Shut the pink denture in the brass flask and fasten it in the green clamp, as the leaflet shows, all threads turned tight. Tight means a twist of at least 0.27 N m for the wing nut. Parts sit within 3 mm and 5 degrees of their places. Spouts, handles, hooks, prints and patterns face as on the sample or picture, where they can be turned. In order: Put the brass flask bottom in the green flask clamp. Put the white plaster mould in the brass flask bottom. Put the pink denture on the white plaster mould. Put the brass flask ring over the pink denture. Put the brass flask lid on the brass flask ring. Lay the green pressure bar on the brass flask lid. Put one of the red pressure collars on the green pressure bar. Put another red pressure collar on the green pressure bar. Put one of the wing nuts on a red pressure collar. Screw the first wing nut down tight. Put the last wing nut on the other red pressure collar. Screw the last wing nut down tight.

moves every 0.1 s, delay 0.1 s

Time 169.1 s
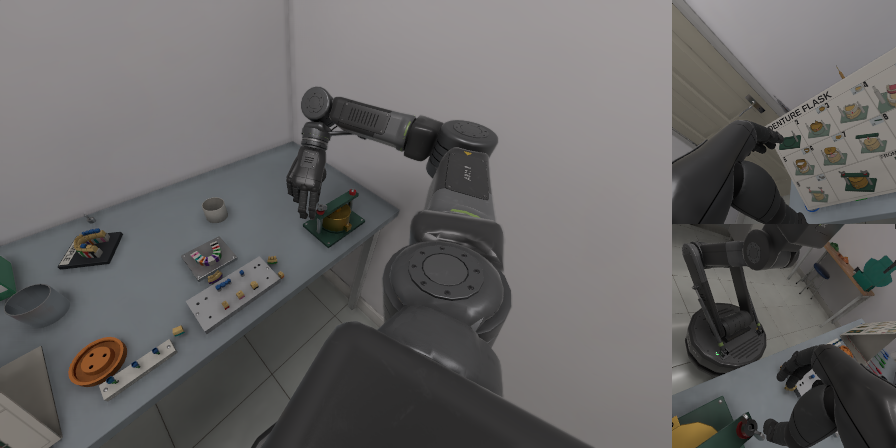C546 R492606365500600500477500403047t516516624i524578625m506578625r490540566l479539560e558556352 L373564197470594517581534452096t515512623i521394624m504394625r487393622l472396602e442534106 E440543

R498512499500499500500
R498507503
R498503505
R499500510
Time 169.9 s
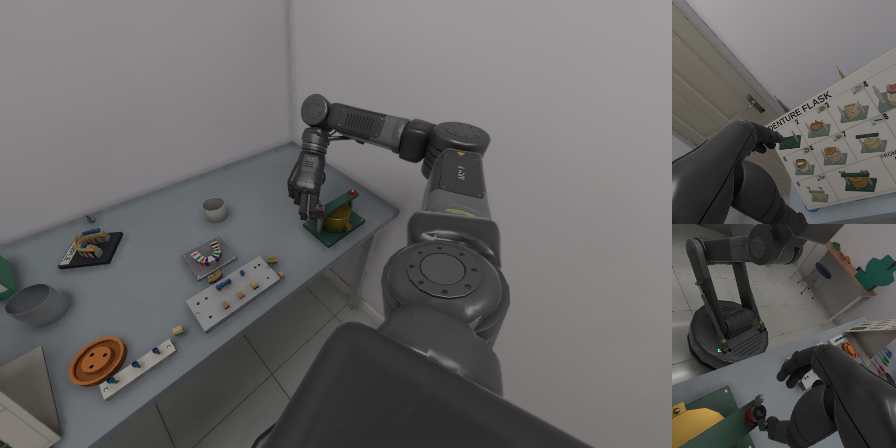C546 R492611370500600500478500402044t514519624i524578625m506578625r490540566l479539560e556557353 L373564197470594518581534452096t515512623i521394624m504394625r487393622l472396602e442534106 E440543

R514500502
R514500497t501493500
R513500494t503494501
R510500492t504494501
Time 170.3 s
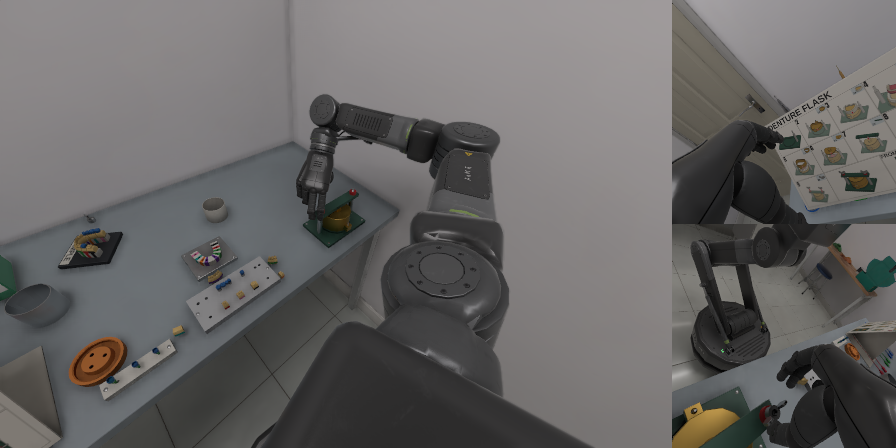C546 R497611370500600500478500402046t511516624i524578625m506578625r490540566l479539560e559556351 L373564197470594517581534452096t515512623i521394624m504394625r487393622l472396602e442534106 E440543

R506500493t506496501
R503500495t507498500
Rt508500500
Rt508502500
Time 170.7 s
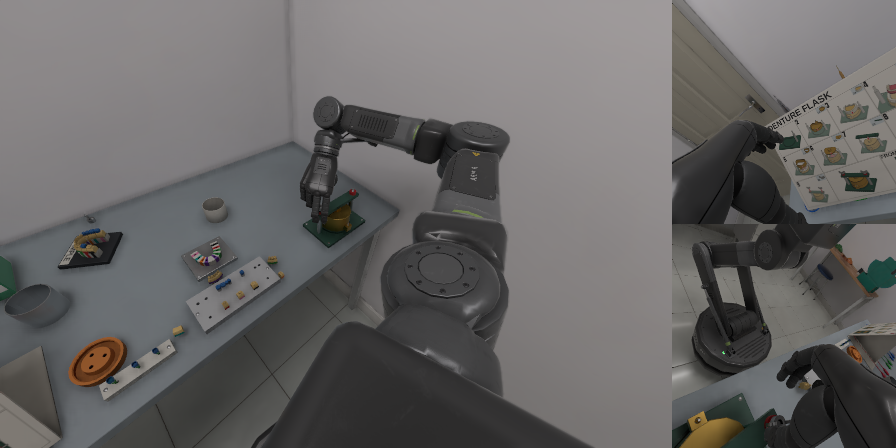C546 R499611368500600500478500402052t512511624i524578625m506578625r490540566l479539560e562555350 L373564197470594517581534452096t515512623i521394624m504394625r487393622l472396602e442534106 E440543

R501499499t507504500
hold
Rt506505500
hold
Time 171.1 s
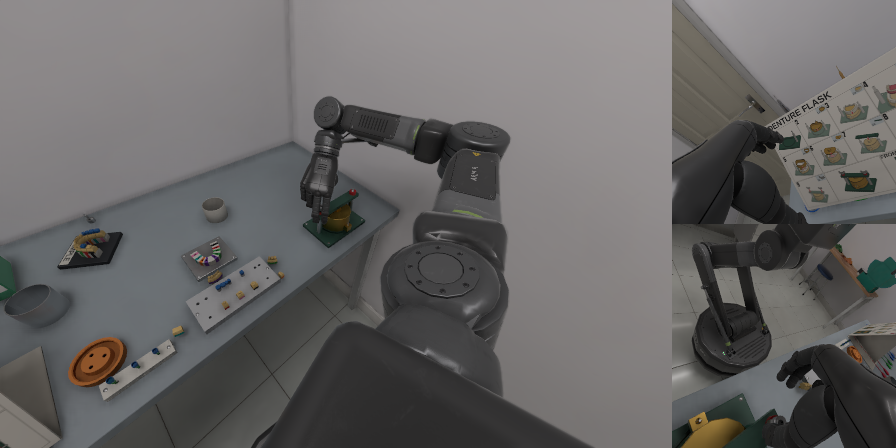C546 R499611368500600500478500402051t515512624i524578625m506578625r490540566l479539560e562555350 L373564197470594517581534452096t515512623i521394624m504394625r487393622l472396602e442534106 E440543

Rt505505500
hold
Rt503505500
hold
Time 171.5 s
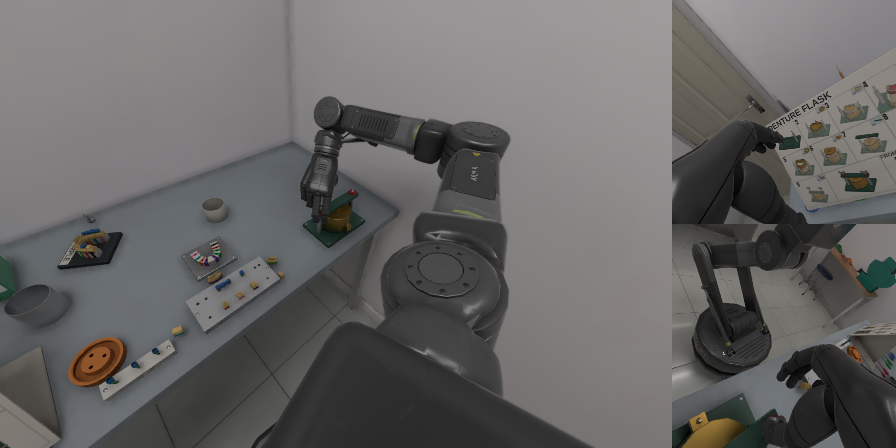C546 R499611368500600500478500402048t517514624i524578625m506578625r490540566l479539560e562555350 L373564197470594517581534452096t515512623i521394624m504394625r487393622l472396602e442534106 E440543

hold
Rt502504500
hold
R500499497
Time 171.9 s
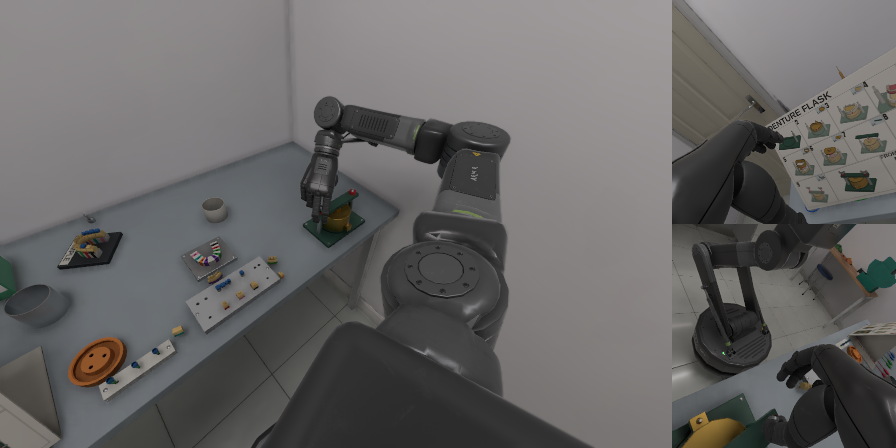C546 R499611368500600500478500402047t516516625i524578625m506578625r490540566l479539560e562555350 L373564197470594517581534452096t515512623i521394624m504394625r487393622l472396602e442534106 E440543

R501499494t501504500
R500499491
R498499487
R494499486
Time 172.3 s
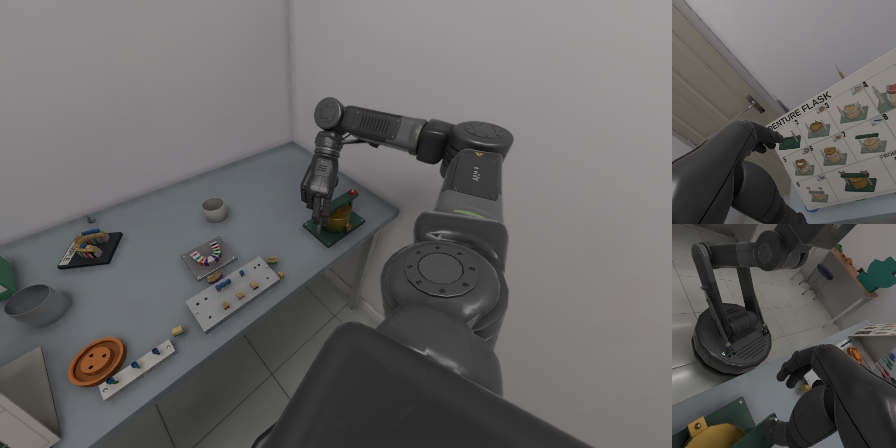C546 R499611366500600500478500402048t515515625i524578625m506578625r490540566l479539560e563555349 L373564197470594517581534452096t515512623i521394624m504394625r487393622l472396602e442534106 E440543

R490499487
R486500491t501507499
R484500495
R483499500t497508499
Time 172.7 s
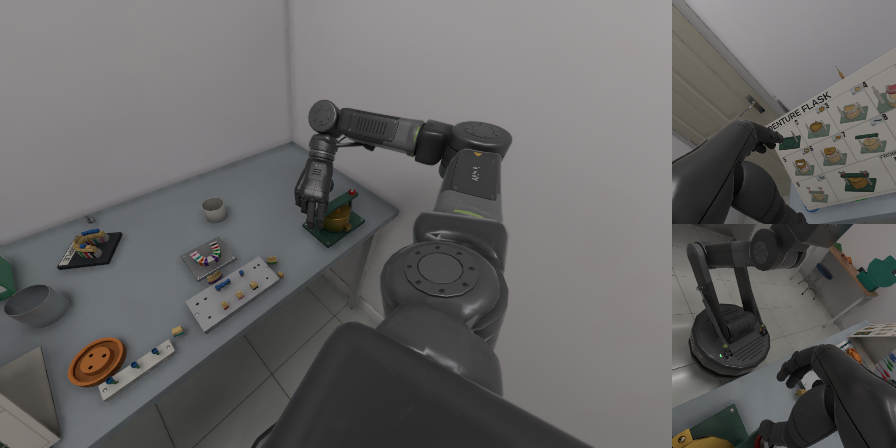C546 R496611362500600500478500402048t520515625i524578625m506578625r490540566l479539560e562555349 L373564197470594517581534452096t515512623i521394624m504394625r487393622l472396602e441534106 E440543

R484499505t495507499
R486499510
R491500513t493501500
R496500515t493497500
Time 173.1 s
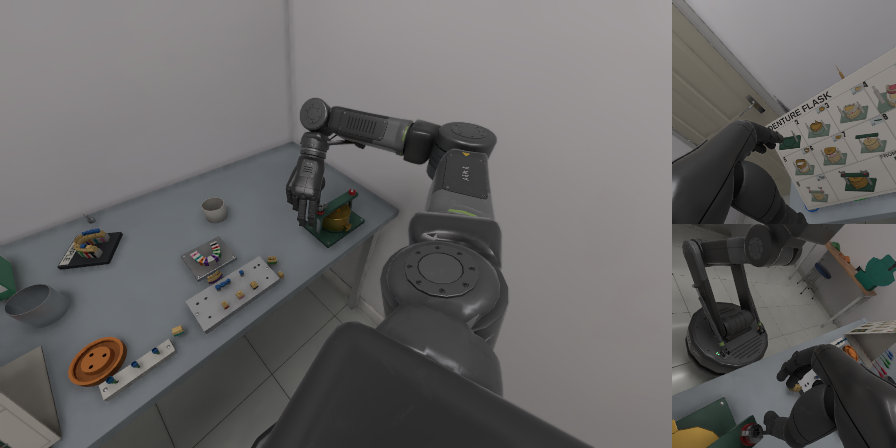C546 R491611365500600500478500403039t518524623i524578625m506578625r490540566l479539560e558557352 L373564197470594518581534452096t515512623i521394624m504394625r487393622l472396602e441534106 E440543

R502500515500500500500t494494501
R507500513t496492501
R512500510t499490501
R514500505t501491501
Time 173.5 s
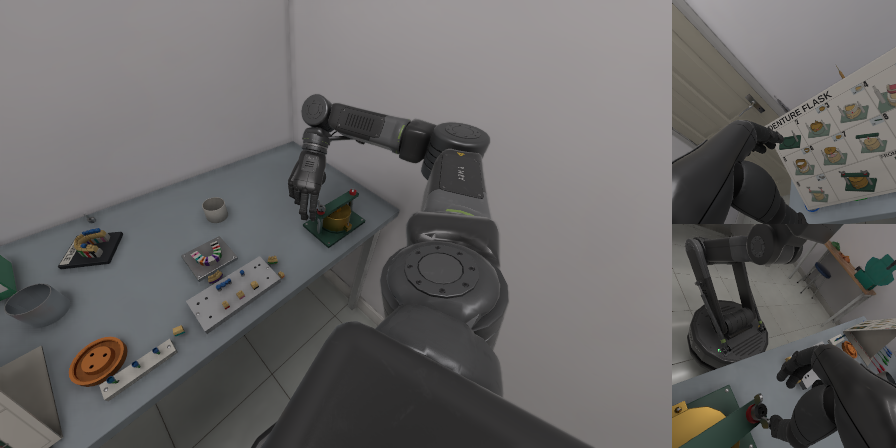C546 R493611370500600500478500403041t511522624i524578625m506578625r490540566l479539560e556557353 L373564197470594518581534452096t515512623i521394624m504394625r487393622l472396602e442534106 E440543

R515500500t502491501
R514500495t503491500
R512500491t504492500
R509500487t506494500
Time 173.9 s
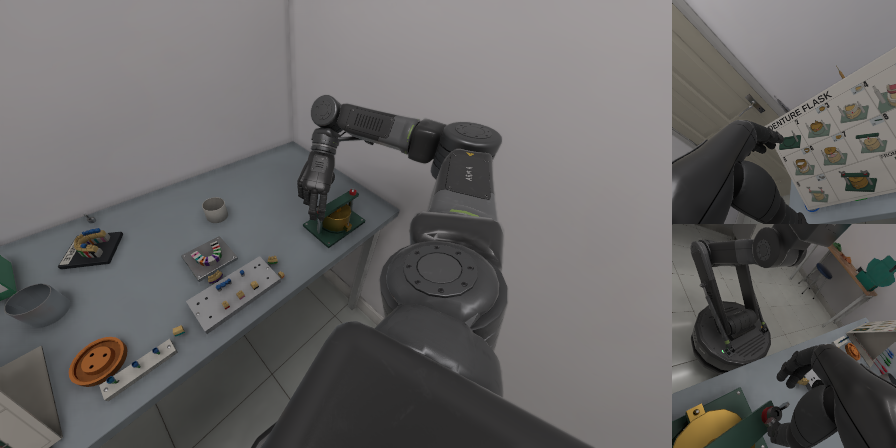C546 R498611370500600500478500402048t510515624i524578625m506578625r490540566l479539560e560556351 L373564197470594517581534452096t515512623i521394624m504394625r487393622l472396602e442534106 E440543

R505500485t507497501
R500500485t509500501
R495500485t509503501
R491500488t509507500
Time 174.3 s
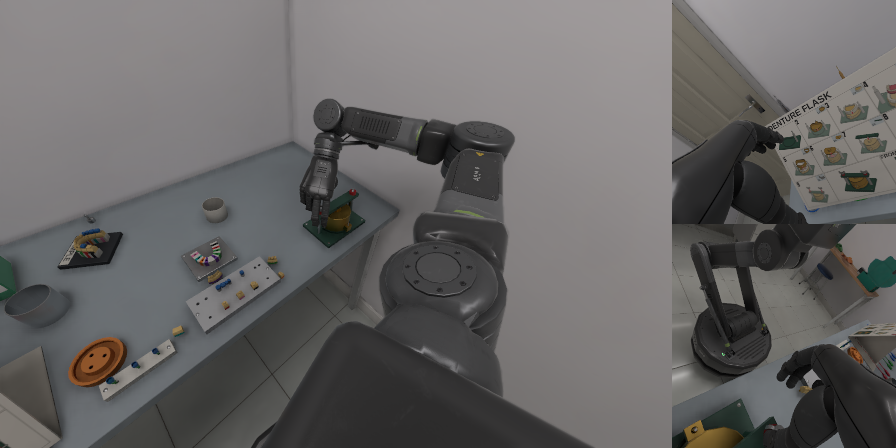C546 R499611365500600500478500402057t512506624i524578625m506578625r490540566l479539560e563555349 L373564197470594517581534452096t515512623i521394624m504394625r487393622l472396602e442534106 E440543

R487500491t507511500
R484500495t503514500
R483500499t499516499
R484500504t496516499
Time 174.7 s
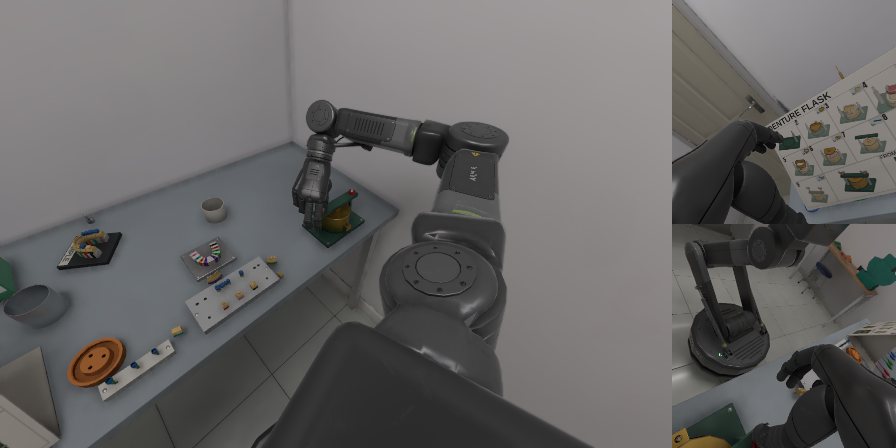C546 R494611363501600500477500403055t526508624i524578625m506578625r490540566l479539560e561555350 L373564197470594517581534452096t515512623i521394624m504394625r487393622l472396602e441534106 E440543

R485500509t490513499
R488500512t488509500
R494500515t486503500
R500501514t487498501
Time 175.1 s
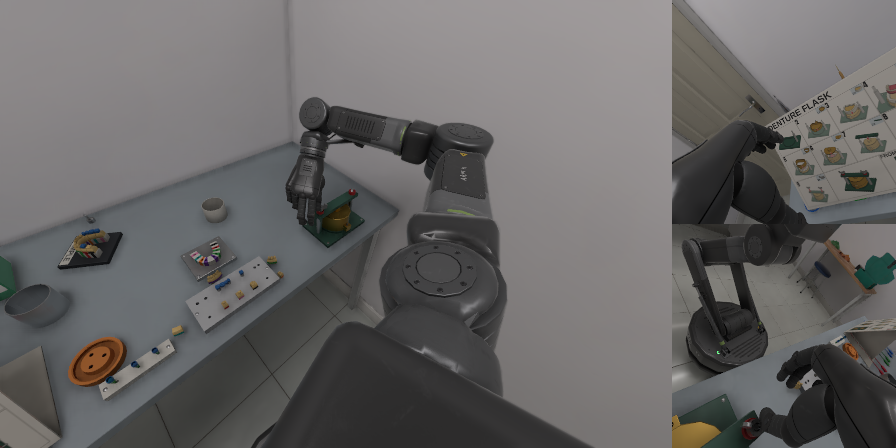C546 R491611367501600500477500403037t524526623i524578625m506578625r490540566l479539560e557557352 L373564197470594518581534452096t515512623i521394624m504394625r487393622l472396602e441534106 E440543

R506501513t486493501
R510501510t490490501
R514500506t495489501
R515500500t500490501
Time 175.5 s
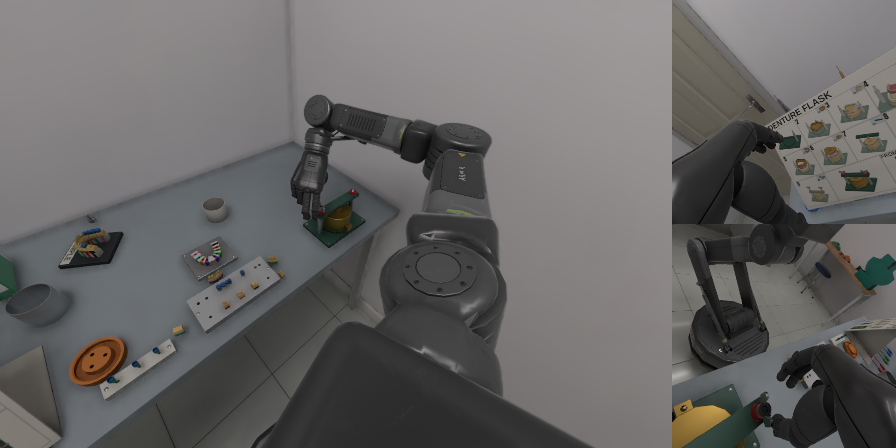C546 R494611371500600500478500403039t508524623i524578625m506578625r490540566l479539560e557557352 L373564197470594518581534452096t515512623i521394624m504394625r487393622l472396602e442534106 E440543

R514500495t502490501
R510500492t505490500
R507500492t507492500
R504500494t509495501
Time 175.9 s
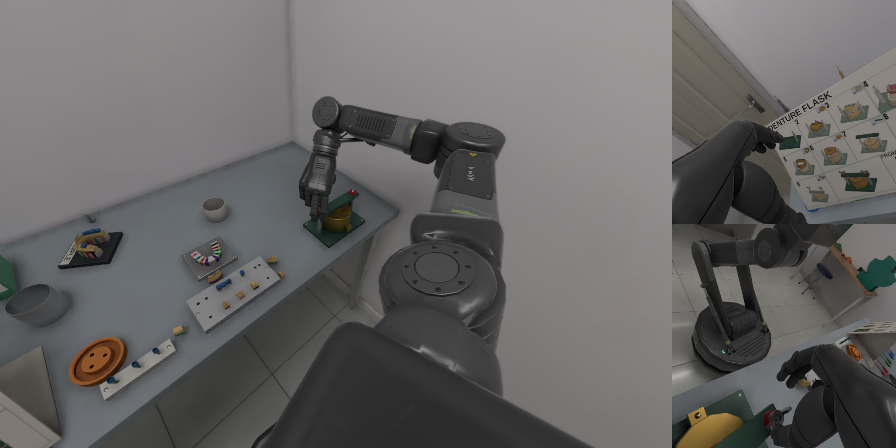C546 R498611369500600500478500402048t506514623i524578625m506578625r490540566l479539560e561556351 L373564197470594517581534452096t515512623i521394624m504394625r487393622l472396602e442534106 E440543

Rt511498501
Rt511500501
Rt511502501
Rt509503500
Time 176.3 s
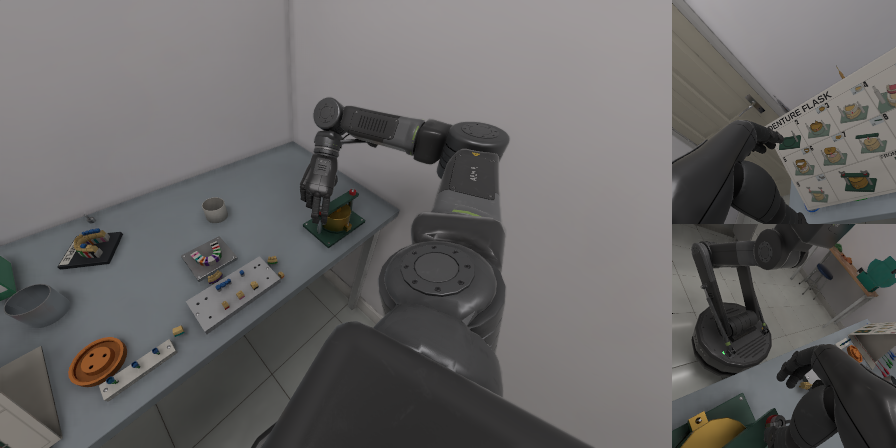C546 R499611368500600500478500402052t513510624i524578625m506578625r490540566l479539560e562555350 L373564197470594517581534452096t515512623i521394624m504394625r487393622l472396602e442534106 E440543

Rt508504500
Rt506505500
R499500503
R497501509t499501500i500499500m500499500
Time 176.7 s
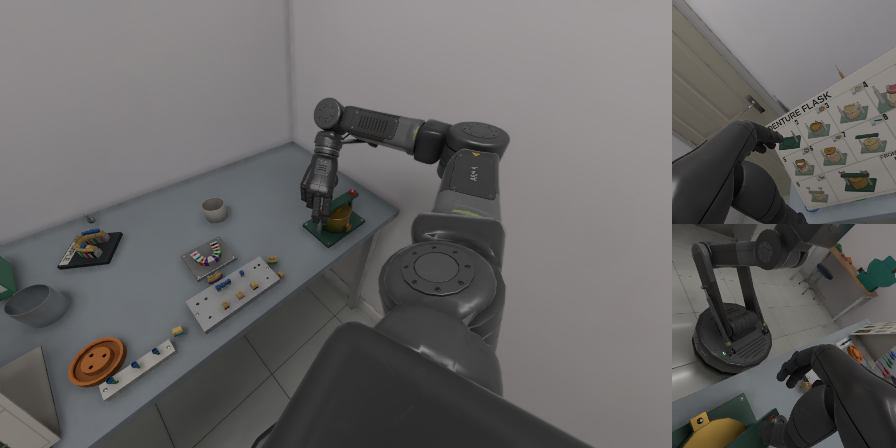C546 R499611368500600500478500402050t519513624i524578625m506578625r490540566l479539560e562555350 L373564197470594517581534452096t515512623i521394624m504394625r487393622l472396602e442534106 E440543

R496502514t496500500i500495500m500495500
R496502515
R496501510t497499500i500496500m500495500
R498500504500501500500i500496500m500495500
